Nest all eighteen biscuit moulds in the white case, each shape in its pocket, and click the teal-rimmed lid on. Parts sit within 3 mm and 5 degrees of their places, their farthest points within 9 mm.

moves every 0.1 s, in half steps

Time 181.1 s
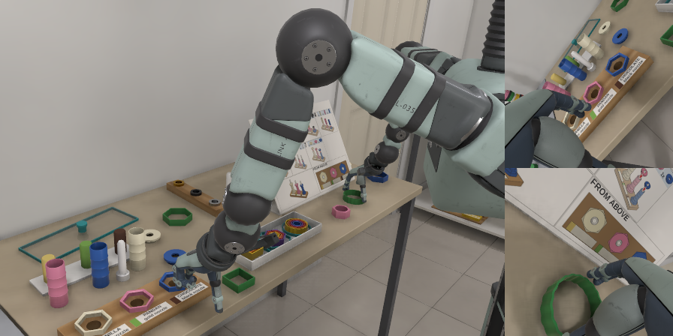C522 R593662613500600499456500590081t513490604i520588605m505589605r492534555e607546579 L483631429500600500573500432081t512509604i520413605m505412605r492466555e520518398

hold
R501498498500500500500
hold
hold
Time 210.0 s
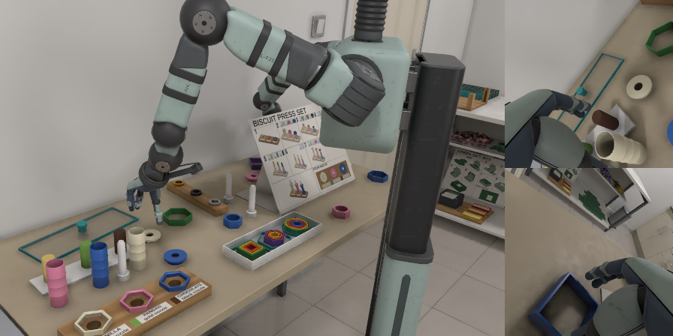C522 R546660692500600500596500527077t513495605i520584605m505583605r491534555e539562644 L444631502500600500573500432081t512509604i520413605m505412605r492466555e482518472

R501516496
R502506499
hold
hold
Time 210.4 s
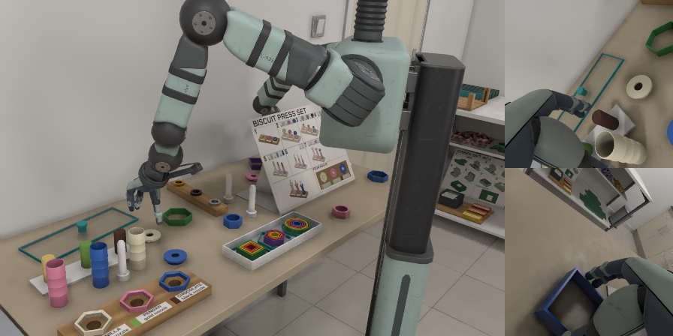C522 R546662692500600500596500526077t513495605i520584605m505583605r491534555e538564643 L444631502500600500573500432081t512509604i520413605m505412605r492466555e482518472

hold
Rt500503500i500497500m500497500
Rt500505500i500495500m500495500
hold
Rt500504500i500496500m500495500
Rt500504500i500496500m500495500
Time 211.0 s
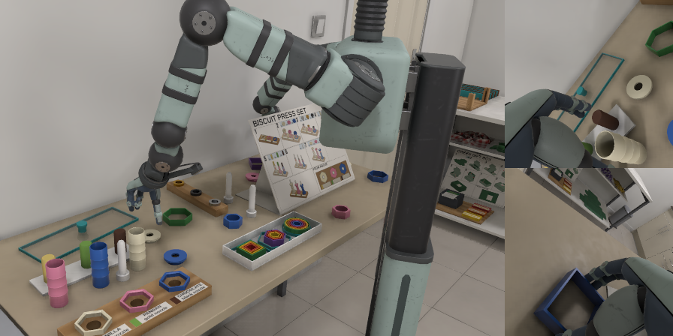C522 R546662692500600500596500526065t513500605i520578605m505578605r491534555e538564643 L444631502500600500573500432081t512509604i520413605m505412605r492466555e482518472

Rt500504500i500495500m500495500
Rt500504500i500496500m500495500
Rt500501500i499500500m500499500
Rt500507500i499499500m500498499r500500499
Rt500512500i499496500m500496499r500500498
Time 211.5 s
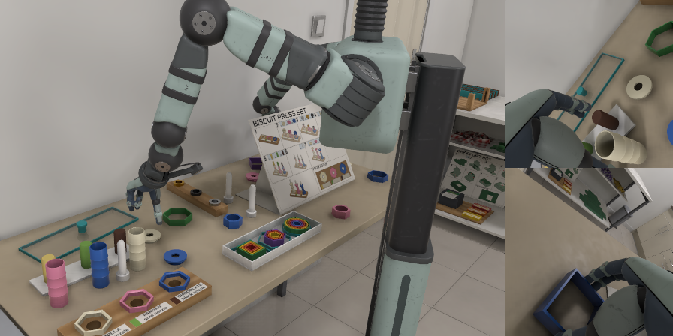C522 R546662692500600500596500526062t513501604i520576605m505576605r491534555e538564643 L444631502500600500573500432081t512509604i520413605m505412605r492466555e482518472

Rt500513500i500495500m500495499
Rt500513500i500493500m500493500r500500498
Rm500492500r500500498
Rr500500498
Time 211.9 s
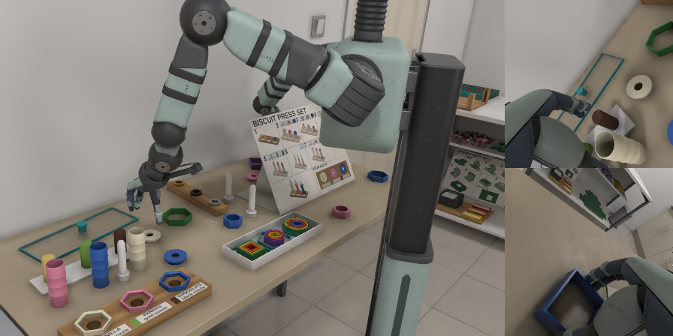C522 R546662692500600500596500526060t513503604i520575605m506575605r491534552e538564643 L444631502500600500573500432081t512509604i520413605m505412605r492466555e482518472

Rr500500498
R501494496
R501486496r500500498
R502472499
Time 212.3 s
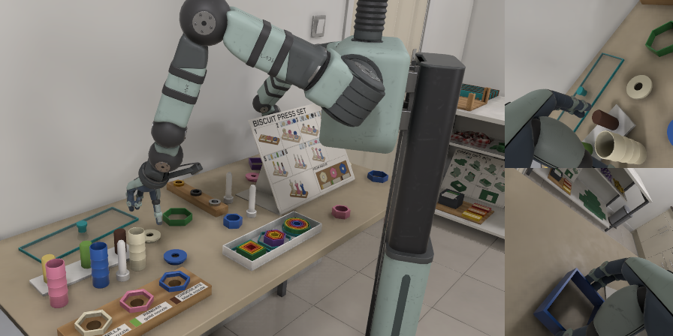C522 R546660692500600500596500527060t513503604i520575605m506575605r491534550e538563643 L444631502500600500573500432081t512509604i520413605m505412605r492466555e482518472

R502460499r500501498
R498446491500496500500
R490432483500488500500
R478420467500480500500t501513500r500501498
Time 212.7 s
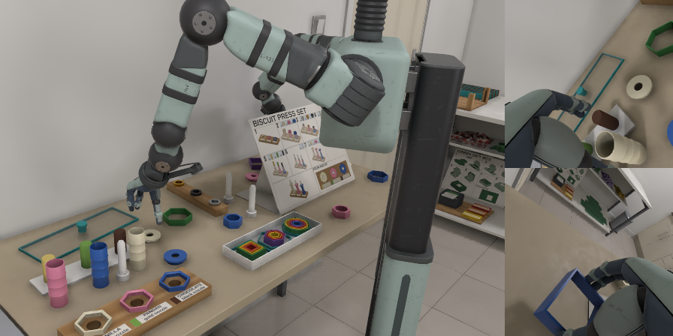C522 R545649690500600500595500532060t513503604i520575605m506575605r491535548e542552646 L444631502500600500573500432081t512509604i520413605m505412605r492466555e482518472

R461418446500474500500
R448424430502468501500e500422494
R443432420502464501500e475418477
R441438418500464500500e465428470
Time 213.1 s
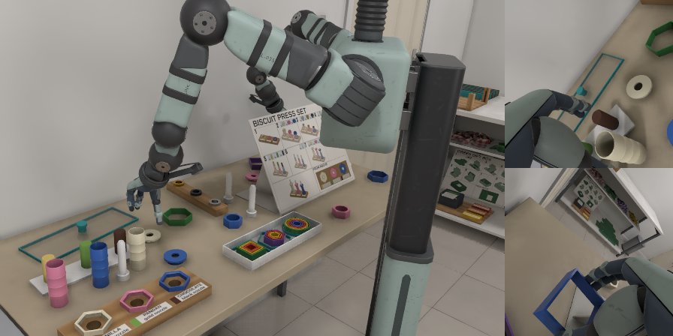C522 R535635677499600501586500551060t513503604i520575605m506575605r491536547e543534646 L444631502500600500573500432081t512509604i520413605m505412605r492466555e482518472

R440446417498462499500e459436462
R441452418498460499500e459446460
R447456421500460500500
R448456426500460500500
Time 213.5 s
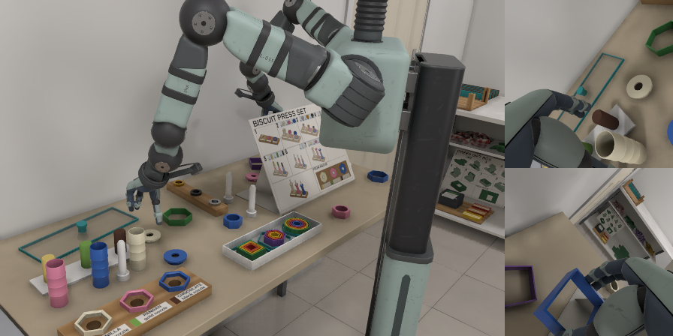C522 R521624659499600500566500576060t513503604i520575605m506575605r491536547e536522638 L444631502500600500573500432081t512509604i520413605m505412605r492466555e482518472

R447460428500460500500e457452445
R448460430500460500500e458452441
R452462431500460500500
R452462433500460500500
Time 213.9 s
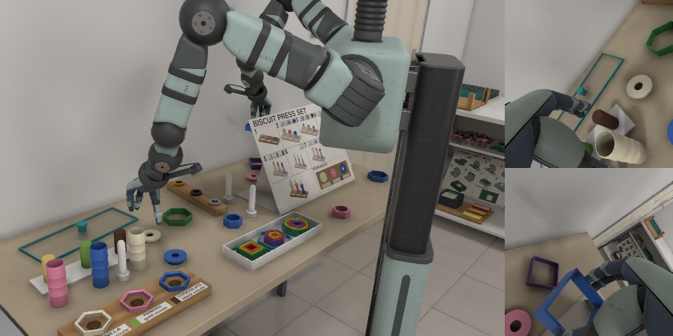C522 R510616645499600500541500591060t513503604i520575605m506575605r491536547e529512627 L444631502500600500573500432081t512509604i520413605m505412605r492466555e482518472

R455464436500460500500
R455464438498460499500
R457464439498460499500
R457464439500460500500
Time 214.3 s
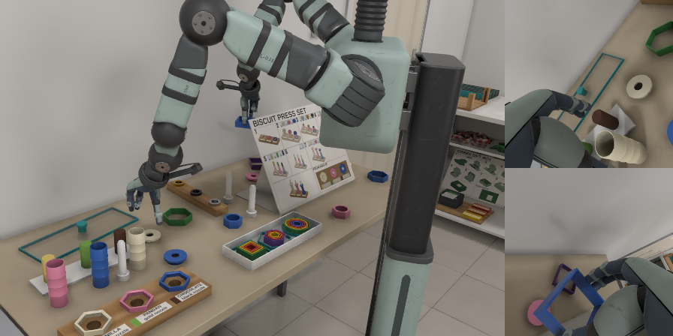C522 R500608632500600500512500599060t513503604i520575605m506575605r491536547e526506618 L444631502500600500573500432081t512509604i520413605m505412605r492466555e482518472

R456466440499460502500
R456466440499460502500
R458466441500460500500
R458466441500458500500e503482474
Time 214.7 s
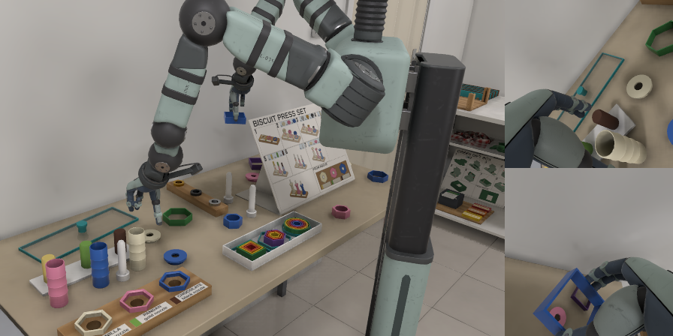C522 R490601619500600500483500599060t513503604i520575605m506575605r491536547e525500610 L444631502500600500573500432081t512509604i520413605m505412605r492466555e482518472

R457466443498460499500
R459466443498460501500
R459466443499460502500
R459468443500460500500
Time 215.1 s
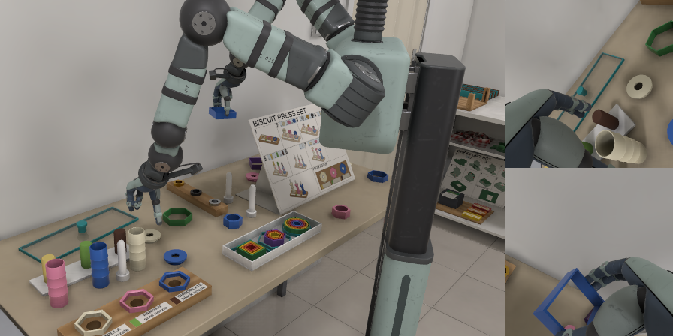C522 R481595607499600499455501589060t513503604i520575605m506575605r491536547e527496606 L444631502500600500573500432081t512509604i520413605m505412605r492466555e482518472

R457468443500460500500
R460470441499458502500
R460470440499458502500
R465474437500460500500
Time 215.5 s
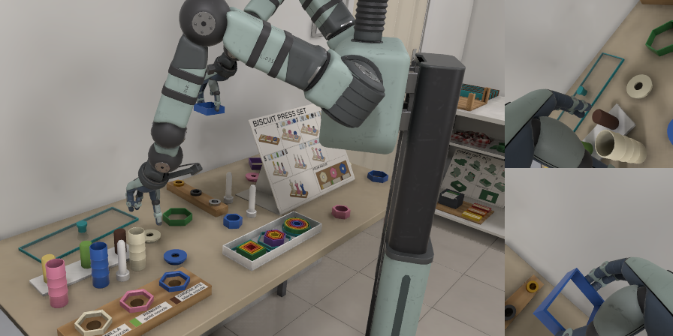C522 R472588595500600499430500572060t513503604i520575605m506575605r491536547e529493602 L444631502500600500573500432081t512509604i520413605m505412605r492466555e482518472

R469480431498460499500
R476490427498460499500e489504489
R483498425499460502500e485506488
R494510424499460502500e481508485
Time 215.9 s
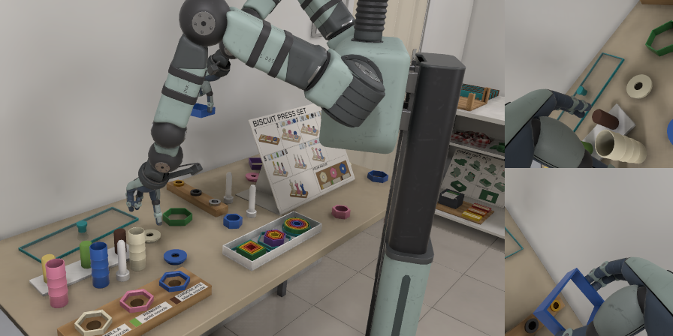C522 R467587579500600499413501549060t513503604i520575605m506575605r491536547e528492599 L444631502500600500573500432081t512509604i520413605m505412605r492466555e482518472

R506520423500460500500e479510484
R516530426500460500500e477514485
R525538432498460499500
R531546438498460499500
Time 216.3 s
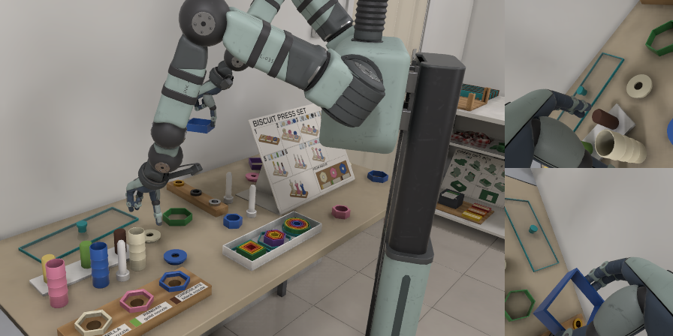C522 R470594564501600499402501521060t513503604i520575605m506575605r491536547e523495595 L444631502500600500573500432081t512509604i520413605m505412605r492466555e482518472

R538552442498460499500
R542554445499460502500
R545556448499460502500
R548560447500460500500
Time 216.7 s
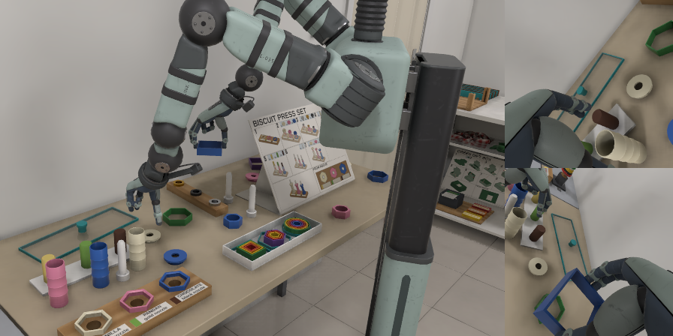C522 R478606552501600499400501492060t513503604i520575605m506575605r491536547e517500592 L444631502500600500573500432081t512509604i520413605m505412605r492466555e482518472

R550562447498460499500
R550564445498460499500
R551566443500460500500t499513500i501494500m499493499
R554568440500458500500
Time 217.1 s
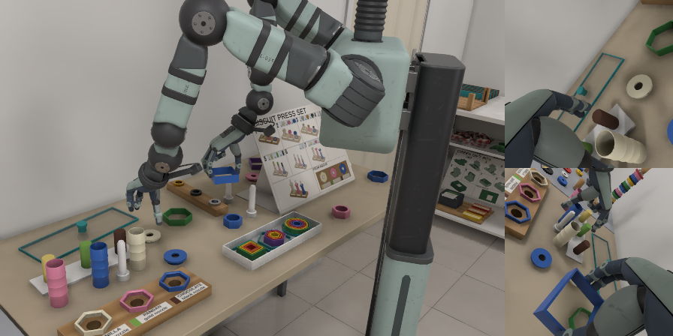C522 R488620540501600500407501463060t512503604i520575605m505575605r491536547e509511588 L444631502500600500573500432081t512509604i520413605m505412605r492466555e482518472

R557572437498460499500
R557576437498462499500e462592481
R554580438499462502500e465606482
R551582443499466502500e474602483
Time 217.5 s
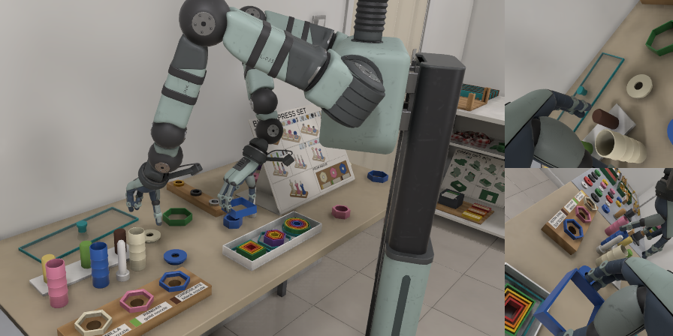C522 R500637527501600500421501439060t512503604i521575605m505575605r491536547e501530583 L444631502500600500573500432081t512509604i520413605m505412605r492466555e482518472

R545584450498470499500
R533574463498476499500t501513500i499494500
R520558479500484500500
R510536492500490500500
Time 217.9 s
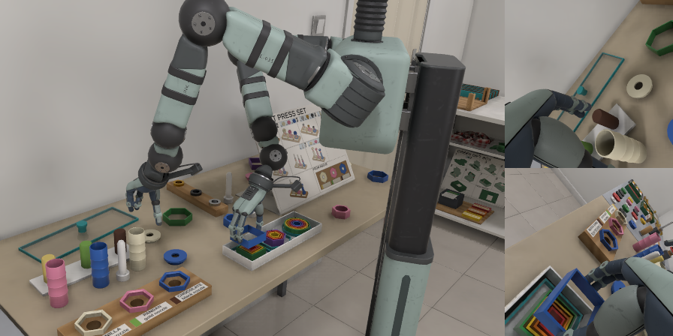C522 R505651520502600500431502427060t512503604i520575605m505575605r491536547e498546577 L444631502500600500573500432081t512509604i520413605m505412605r492466555e482518472

R504516499
hold
hold
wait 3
R503500505
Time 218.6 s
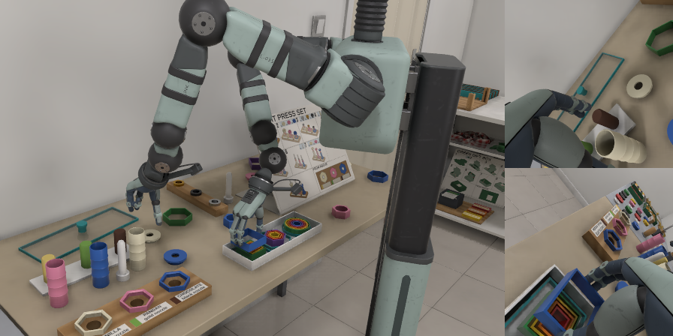C522 R505652520502600500432501427060t512503604i520575605m505575605r491536547e498548577 L444631502500600500573500432081t512509604i520413605m505412605r492466555e482518472

hold
hold
hold
R511504507501500504500
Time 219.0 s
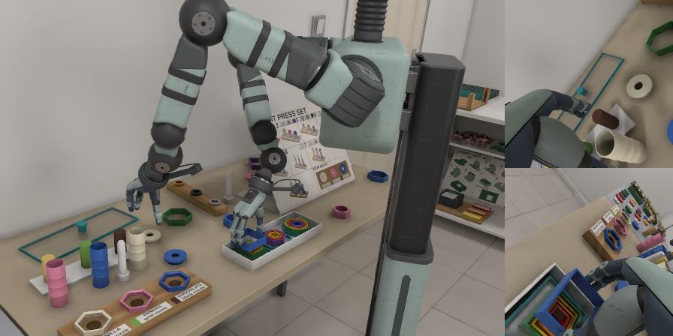C522 R505652520502600500432501427060t512503604i520575605m505575605r491536547e498548577 L444631502500600500573500432081t512509604i520413605m505412605r492466555e482518472

R519510513504500507500
R516516510t502513500e499520502
R507518506e500526515
R501520502e502530515
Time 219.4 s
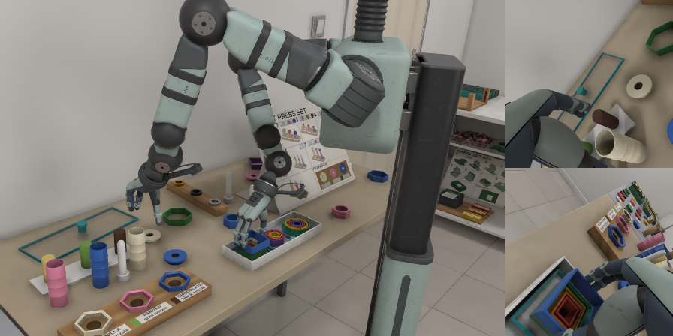C522 R508656522499600502432501427060t513502604i520575605m505575605r491536547e498552578 L444631502500600500573500432081t512509604i520413605m505412605r492466555e482518472

R502522501e503530513
R502522501e502524507
R502518501e501516502
R502512501
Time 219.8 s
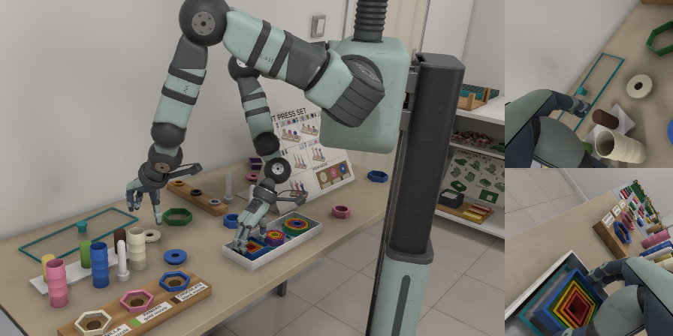C522 R508660522499600502432501427060t514502604i520575605m505575605r491536547e499557579 L444631502500600500573500432081t512509604i520413605m505412605r492466555e482518472

R502508501
hold
Rt499513500
hold
